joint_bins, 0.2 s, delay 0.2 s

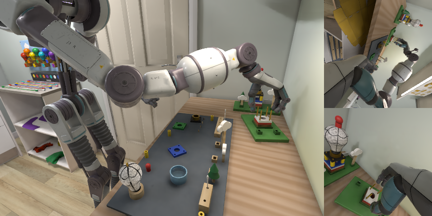R joints 55 4 -42 65 12 -67 33, 866 50 102, 3 0 -100, 100 8 3, 66, tips 21 15 153, 30 101 155, 6 102 155. L joints -33 19 0 119 128 -44 40, 319 128 146, 30 -72 62, -69 29 66, 119, tips 21 14 152, 30 -130 154, 6 -130 154. Torso joints 563. Base. Camera 632 -689 415, -26 88 -40, 96 25 -7

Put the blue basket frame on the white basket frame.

115 145 131 158 144 124 112 143 128 128 128 128 128 128 128 128 128 128 128 128 128 128 128 128 255 128 128 128 128 128 128 128 128 128 128 128 128 128
